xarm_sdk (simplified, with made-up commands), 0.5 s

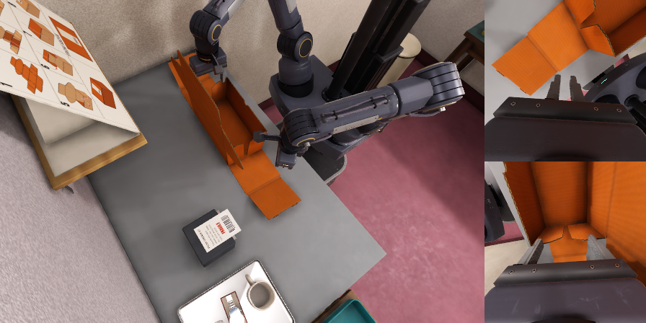R 456 -198 929, 1 0 -100, 99 -10 1, 90. L 432 168 929, -6 -14 -99, -70 -70 14, 18. Base. Camera 779 392 1685, -29 -33 -90, -82 57 5
right.set_servo_cartesian([455.9, -197.7, 928.8, 179.7, -0.3, 84.3])
right.set_gripper_position(695)
left.set_servo_cartesian([432.5, 167.9, 929.0, 172.1, -3.2, -44.3])
left.set_gripper_position(140)
base.move(0.0, 0.0, 0.0)

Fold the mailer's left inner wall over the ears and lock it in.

right.set_servo_cartesian([455.4, -198.6, 918.3, 180.0, -0.2, 84.3])
right.set_gripper_position(696)
left.set_servo_cartesian([449.5, 265.2, 908.5, 168.1, -2.1, -22.3])
left.set_gripper_position(0)
